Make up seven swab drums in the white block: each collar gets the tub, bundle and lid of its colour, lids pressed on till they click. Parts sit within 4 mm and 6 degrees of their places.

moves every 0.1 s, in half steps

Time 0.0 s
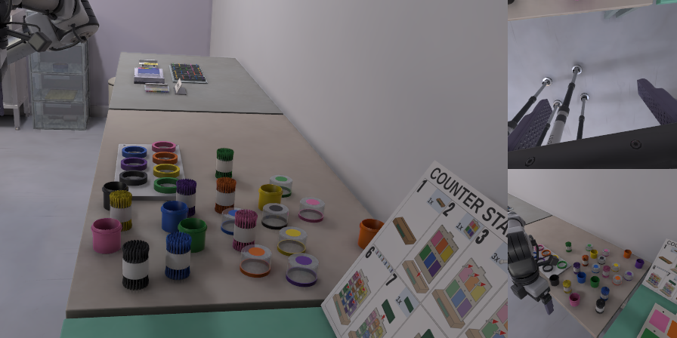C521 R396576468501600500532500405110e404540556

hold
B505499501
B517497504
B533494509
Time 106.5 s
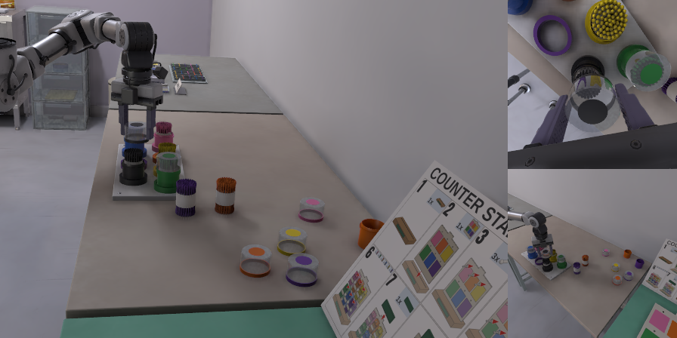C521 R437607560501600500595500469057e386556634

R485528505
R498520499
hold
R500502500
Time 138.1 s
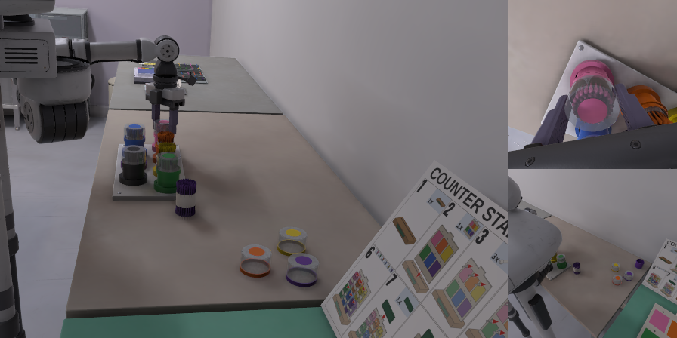C521 R446622621500600500577500436057e362571589

R500532500
R500534500
hold
hold
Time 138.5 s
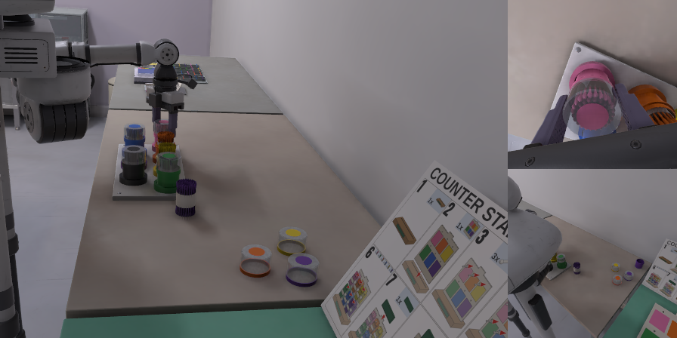C521 R447624621500600501574500433057e361572589

R500502500
R500490500
R500488500
hold
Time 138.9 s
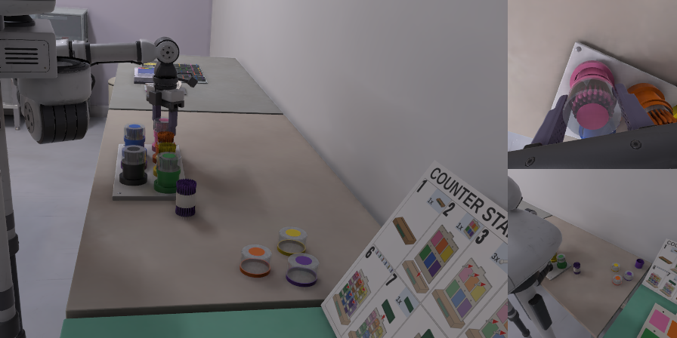C521 R446622621500600500574500432057e362572589

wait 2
R500500500500500500490
R500502500
R500518500
R500532500
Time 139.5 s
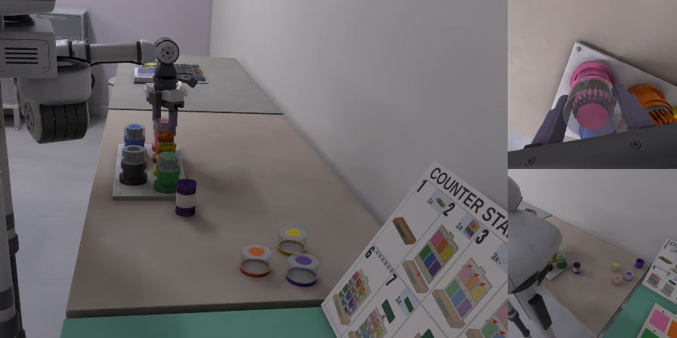C521 R447624621500600500574500432057e362572589

R500526500
hold
hold
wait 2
R500506500
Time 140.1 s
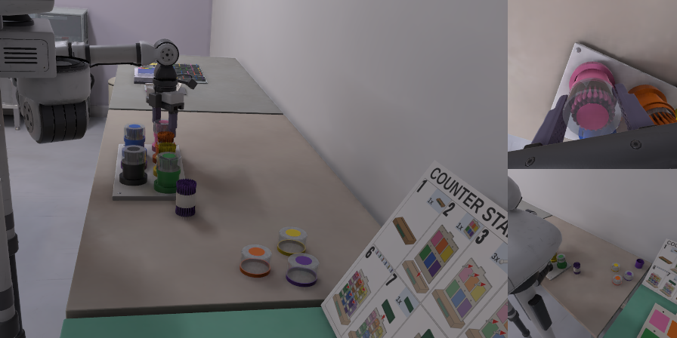C521 R447624621500600501574500432057e362572589

R500490500
R500488500
hold
hold
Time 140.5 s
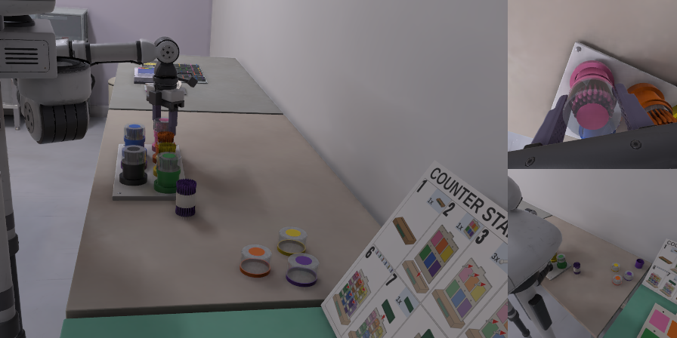C521 R446622621500600500574500432057e362572589

hold
hold
R500502500
R500520500
R500538500
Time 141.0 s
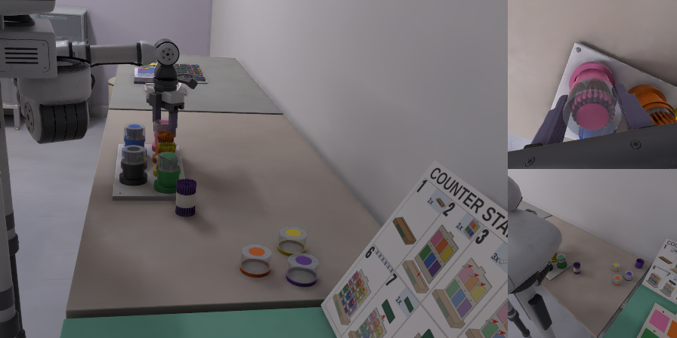C521 R447624621500600500574500432057e362572589

R498532499
hold
hold
R500510500
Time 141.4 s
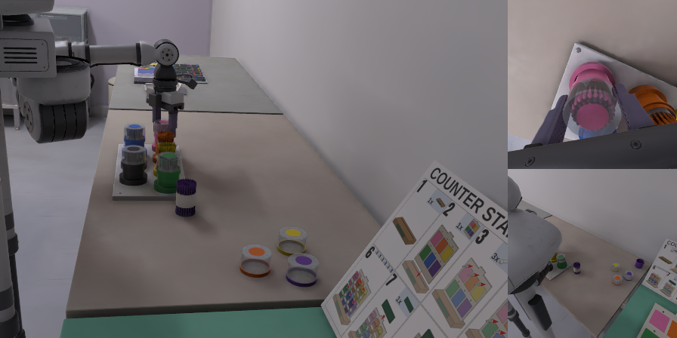C521 R447624621500600501574500432057e362572589

R500492500
R500488500
R498488499
hold
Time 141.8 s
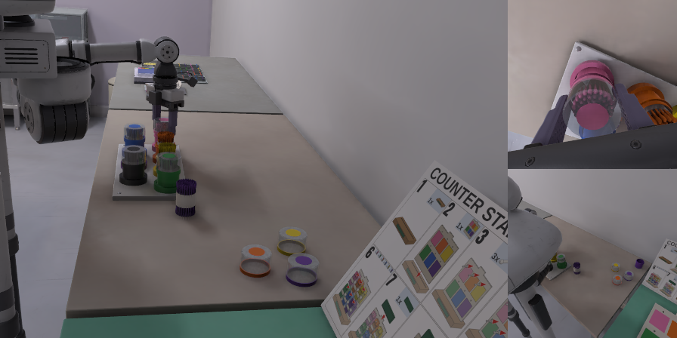C521 R446622621500600500574500432057e362572589

hold
R500506500
R500512500500500500510
R500510500500500500507
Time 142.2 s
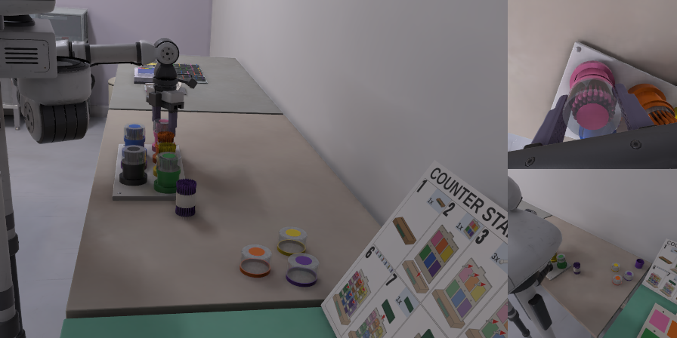C521 R446624621500600500574500432057e361572589

hold
hold
R500498500
R502488501
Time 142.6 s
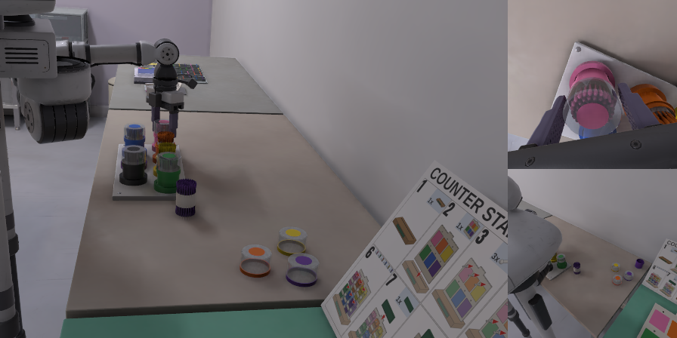C521 R446623621500600500574500432064e361572589

R502480501500500500460
R500484500500500500460
R500494500500500500490
R500498500500500500490
R500500500500500500490
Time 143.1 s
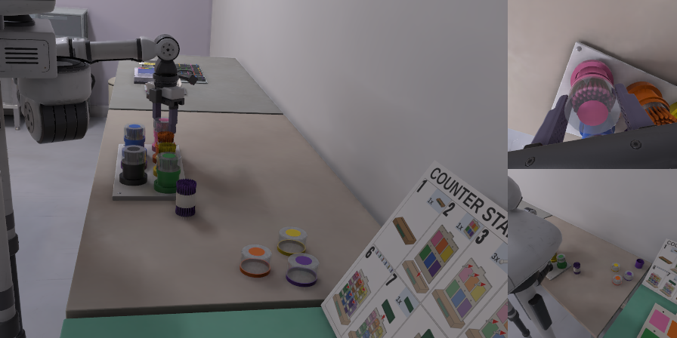C521 R447621621500600500574500432057e362571589

hold
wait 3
R500506500
R500512500
R500520500
